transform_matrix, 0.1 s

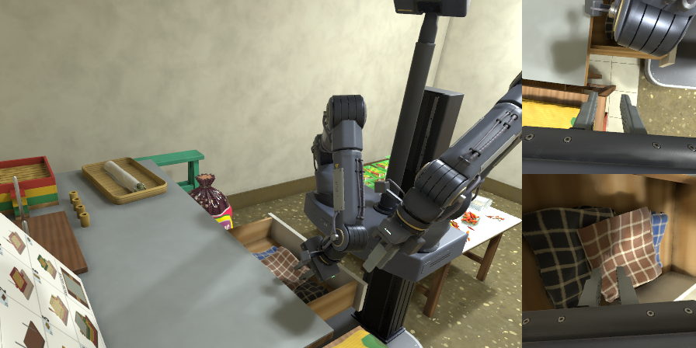R 360 16 737, 6 -57 -82, -3 -82 57, 20. L 386 248 926, 17 -31 -94, -98 0 -18, 30. Base. Camera 997 604 1390, -57 -72 -39, -80 59 7
right matrix: 0.998 -0.030 0.056 0.360 0.008 -0.820 -0.573 0.016 0.064 0.572 -0.818 0.737; gripper: 0.020
left matrix: -0.050 -0.984 0.168 0.386 -0.952 -0.004 -0.307 0.248 0.303 -0.176 -0.937 0.926; gripper: 0.030
base: 0.000 0.000 0.000

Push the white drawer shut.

right matrix: 0.998 -0.022 0.060 0.361 0.008 -0.888 -0.459 0.030 0.064 0.459 -0.886 0.760
left matrix: -0.050 -0.984 0.169 0.386 -0.952 -0.004 -0.306 0.248 0.302 -0.176 -0.937 0.926
